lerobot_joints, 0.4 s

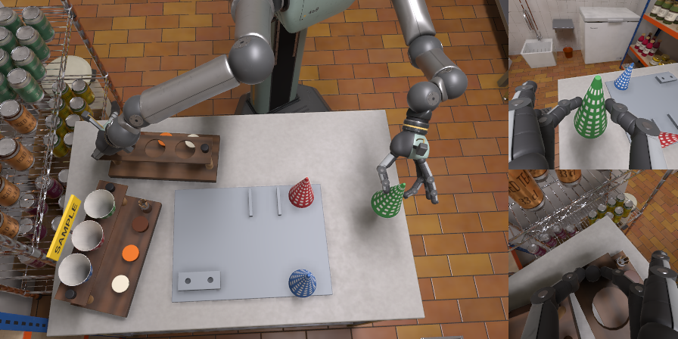R joints 119 20 101 98 26 34 7, 172 -771 166, -48 -31 -82, -54 84 0, 21, tips 0 -21 145, 23 89 140, 0 18 147, -23 86 142. L joints 62 -5 -30 78 -63 -53 158, 710 -166 262, 61 -58 -54, -68 -73 1, 32, tips 0 26 145, 23 -87 141, 0 -24 147, -23 -86 140. Torso joints 710. Base. Camera 849 -661 1255, -34 19 -92, 49 87 1
{"right_j1.pos": 118.9, "right_j2.pos": 20.3, "right_j3.pos": 101.0, "right_j4.pos": 97.8, "right_j5.pos": 26.2, "right_j6.pos": 34.2, "right_j7.pos": 7.1, "right_grip.pos": 16, "right_thumb_x.pos": 0.0, "right_thumb_y.pos": -20.9, "right_thumb_z.pos": 145.2, "right_index_x.pos": 23.0, "right_index_y.pos": 89.4, "right_index_z.pos": 139.8, "right_middle_x.pos": 0.0, "right_middle_y.pos": 17.6, "right_middle_z.pos": 146.8, "right_ring_x.pos": -23.0, "right_ring_y.pos": 86.1, "right_ring_z.pos": 141.9, "left_j1.pos": 61.8, "left_j2.pos": -4.8, "left_j3.pos": -30.0, "left_j4.pos": 78.1, "left_j5.pos": -63.0, "left_j6.pos": -53.2, "left_j7.pos": 157.7, "left_grip.pos": 25, "left_thumb_x.pos": 0.0, "left_thumb_y.pos": 26.1, "left_thumb_z.pos": 145.2, "left_index_x.pos": 23.0, "left_index_y.pos": -86.8, "left_index_z.pos": 140.8, "left_middle_x.pos": 0.0, "left_middle_y.pos": -23.6, "left_middle_z.pos": 146.6, "left_ring_x.pos": -23.0, "left_ring_y.pos": -86.5, "left_ring_z.pos": 140.2, "t1.pos": 710.2, "forward.pos": 0.0, "left.pos": 0.0, "turn_left.pos": 0.0}

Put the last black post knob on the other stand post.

{"right_j1.pos": 118.9, "right_j2.pos": 20.3, "right_j3.pos": 101.0, "right_j4.pos": 97.9, "right_j5.pos": 26.2, "right_j6.pos": 34.2, "right_j7.pos": 7.1, "right_grip.pos": 23, "right_thumb_x.pos": 0.0, "right_thumb_y.pos": -25.8, "right_thumb_z.pos": 145.2, "right_index_x.pos": 23.0, "right_index_y.pos": 91.4, "right_index_z.pos": 138.8, "right_middle_x.pos": 0.0, "right_middle_y.pos": 22.2, "right_middle_z.pos": 146.7, "right_ring_x.pos": -23.0, "right_ring_y.pos": 86.2, "right_ring_z.pos": 142.7, "left_j1.pos": 61.8, "left_j2.pos": -4.8, "left_j3.pos": -30.0, "left_j4.pos": 78.1, "left_j5.pos": -63.0, "left_j6.pos": -53.2, "left_j7.pos": 157.7, "left_grip.pos": 14, "left_thumb_x.pos": 0.0, "left_thumb_y.pos": 21.0, "left_thumb_z.pos": 143.7, "left_index_x.pos": 23.0, "left_index_y.pos": -86.8, "left_index_z.pos": 140.8, "left_middle_x.pos": 0.0, "left_middle_y.pos": -16.1, "left_middle_z.pos": 144.7, "left_ring_x.pos": -23.0, "left_ring_y.pos": -87.2, "left_ring_z.pos": 140.3, "t1.pos": 710.3, "forward.pos": 0.0, "left.pos": 0.0, "turn_left.pos": 0.0}
